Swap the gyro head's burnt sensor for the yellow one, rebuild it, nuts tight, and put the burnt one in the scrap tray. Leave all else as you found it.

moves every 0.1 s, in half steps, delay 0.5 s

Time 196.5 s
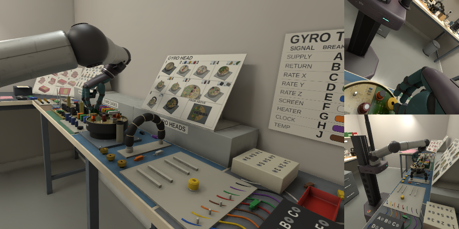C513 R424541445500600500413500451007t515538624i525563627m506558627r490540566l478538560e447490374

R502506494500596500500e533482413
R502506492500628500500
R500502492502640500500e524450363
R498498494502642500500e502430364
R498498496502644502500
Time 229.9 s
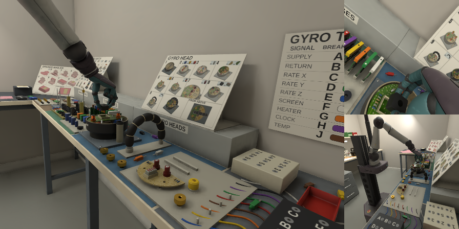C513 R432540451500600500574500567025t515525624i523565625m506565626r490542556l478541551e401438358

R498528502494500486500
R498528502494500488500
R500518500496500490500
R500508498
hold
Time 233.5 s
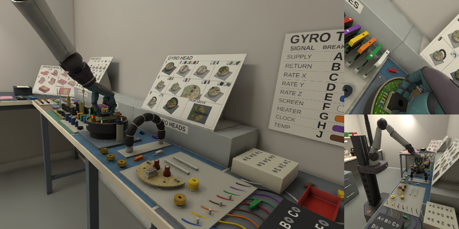C513 R432549451509600497573496568024t514526624i523564625m507565625r490543556l478541551e400441366

Rt500495500i500508500m500509500r500498503l500500503
Rt501495500i501508500m500506500r500497504l500499503
R500498498t501499500i501503500r500499505l501498506
Rr500499503l500499504
Rr500500502l500500503
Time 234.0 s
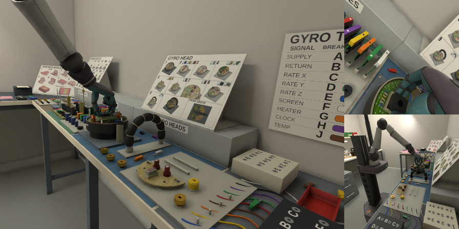C513 R432549451508600496573496568028t514523624i523566625m507567626r490543556l478541551e400441366

Rt500501500r500500502l500500502
Rr500500502
Rr500500502
Rr500500502l501500501
R500494498r500500502e506500496
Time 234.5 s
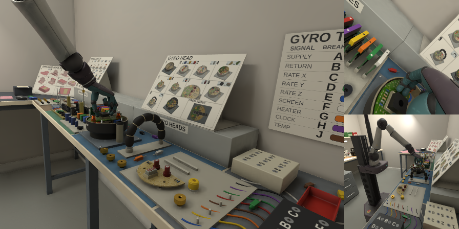C513 R432549451508600496573496568040t515519624i524574625m507574626r490541561l479540556e400441366

R500466498r500500502e501492480
R500440496500500502500t500504500i500495500m499494499l500499501
R500456494504500510500
R500494492509502518500t500504500i500495500m500495500
R502522496t500503500i500495500m500496500
R502524496t500503500i500495500m500496500
R500518498t500503500i500495500m500495500
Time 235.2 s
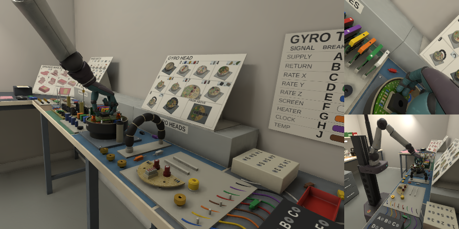C513 R432548451508600496573496568039t515520624i524573625m507574626r490540565l479540559e401440365

R498516496500500502500t500503500i500495500m500495500
R500514496t500504500i500495500m500495500
R498518496t500499500i500495500m500496500
Ri500495500m500495500
hold
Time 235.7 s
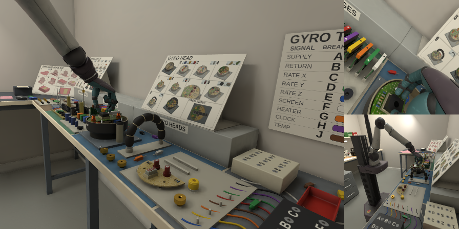C513 R432546451501600500574500568025t515525624i524565625m506566625r490540566l479539560e402439361

R496512494m500495500
R496508492t500509498i499495498m500498499r500500499l500500499
R496502492t500510498i499495498m500497499r500500498l500501498
R496500492i499495498
Rt500504500i499498499m499499499
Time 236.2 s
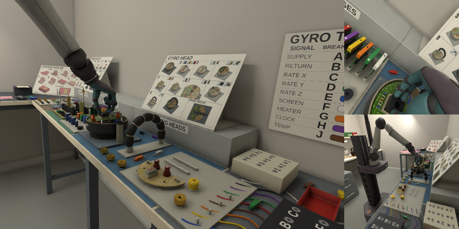C513 R432547452500600501574499568021t515525624i524560626m506561625r490540566l479539560e402440362

R496500494t500500501i500504500m499502500r500500501l501500501
Rt500498501i500507500m500505500r500500502
Rt500496501i500507500
Ri500506500m500504500
Rt500497500i500504500m500501500
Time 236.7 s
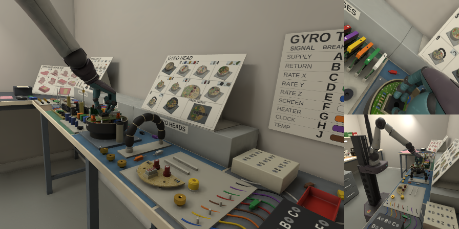C513 R432546451500600500574500568015t515529623i524558625m507561625r490540564l478539558e402440362

Rt500498500i500502500
R500498498i500499500
R500488498t500500501
R500478498t500501500
R500470498
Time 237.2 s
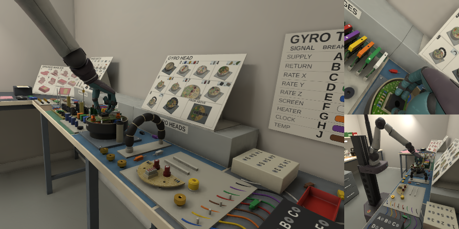C513 R431547451500600500574500568023t515528624i524566625m506566625r490540566l479539559e402439361

R500470496
R500478498
R500488498
hold
hold
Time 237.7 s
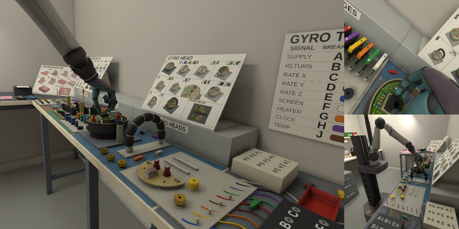C513 R431545451500600500574500568024t515527625i524566625m506566625r490540566l479539559e402439361

R502500496t500494500i500506500m500506500
R502502494t500493500i500507500m500507500
R502504494
R502502496
hold
hold
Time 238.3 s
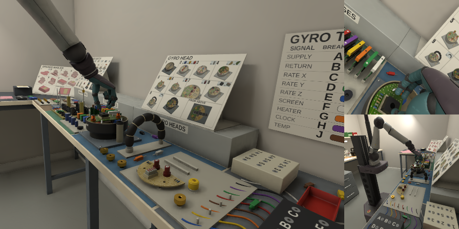C513 R431541451500600500574500568024t515527624i524566625m506566625r490540566l479539559e401438359

hold
R502512498
R502524500
R502530500
R500526498
R500522496
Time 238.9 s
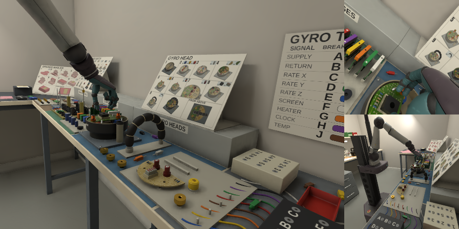C513 R432542451500600500574500568038t515521624i524573625m506573625r490540566l479539559e401438359

R500522496
R500514498
hold
hold
Rt500506500i500495500m500495500
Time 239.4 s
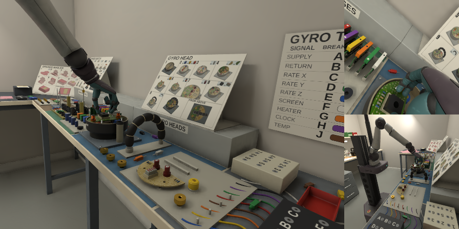C513 R432547451500600500574500568038t515521624i524573625m506573625r490540566l479539559e402439361

hold
Ri500495500m500495500
Rt500499500i500495500m500495500
Ri500495500m500495500
Ri500501500m500495500
Rt500506499i499500500m500499500
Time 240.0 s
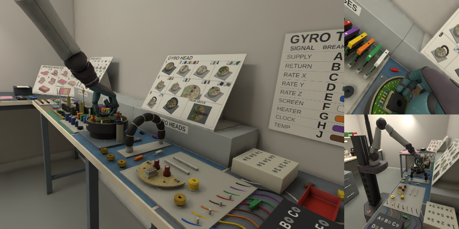C513 R432549451500600500574500568036t515522624i524572625m506572625r490540566l479539559e402440363

Rt501512498i499498499m500499499r500500498l500500499
Rt501512498i499496499m500498498r500500497l500500497
Rt501511498i500495499m500495498
R500500498t501511498i500494499m499494498r500500497l500500498
Rt501512497r500500497l501500498
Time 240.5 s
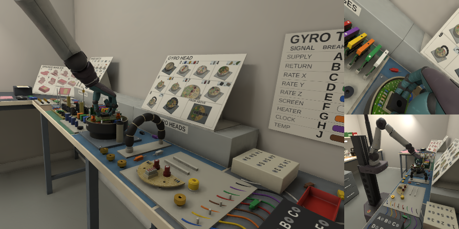C513 R432549451500600500574500568029t515522625i524566626m506565626r490540566l479539559e402440363

Rl501501498
Rr500500497l501501498
Rl500500498
R500494498r500501497l500500498
R500490498
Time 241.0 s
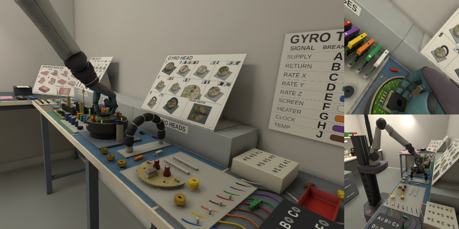C513 R432549451500600500574500568026t515525625i524566625m507566625r490540563l479540556e402440363

R500484498
R500482496t500512497m500494498r499501498l500501499
R500480496
R500482496
R500482498r500502499l500501499
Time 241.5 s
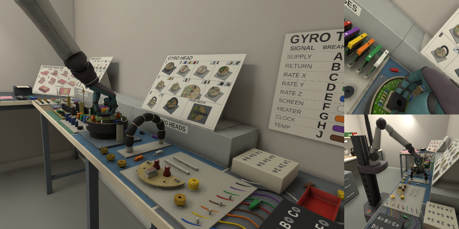C513 R432549451500600500574500568026t515525624i524566625m506566625r490541558l479540553e402440363

R500482498
hold
hold
hold
hold
